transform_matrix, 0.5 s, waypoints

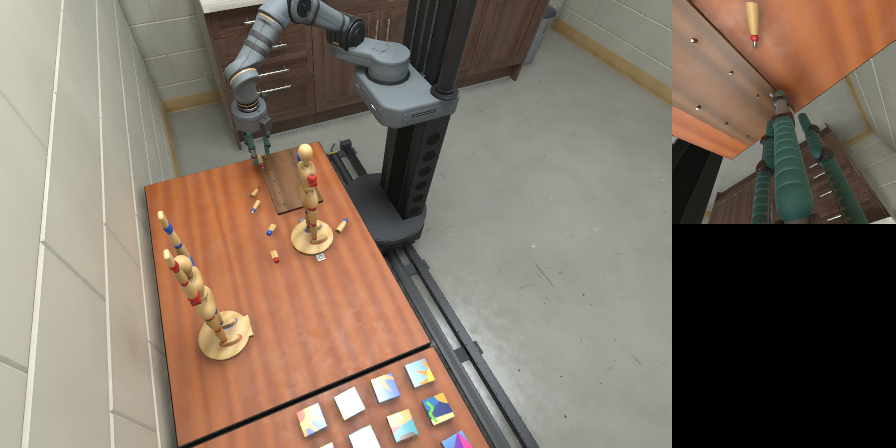R 554 71 64, 0 -10 -100, 100 5 -1, 48. Base. Camera 666 1049 920, -23 -56 -79, -93 37 0
matrix: -0.048 0.999 -0.001 0.554 0.994 0.048 -0.096 0.071 -0.096 -0.006 -0.995 0.064; gripper: 0.048
base: 0.000 0.000 0.000

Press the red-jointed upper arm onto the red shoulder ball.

matrix: -0.045 0.999 -0.001 0.554 0.995 0.045 -0.094 0.071 -0.094 -0.006 -0.996 0.052; gripper: 0.047
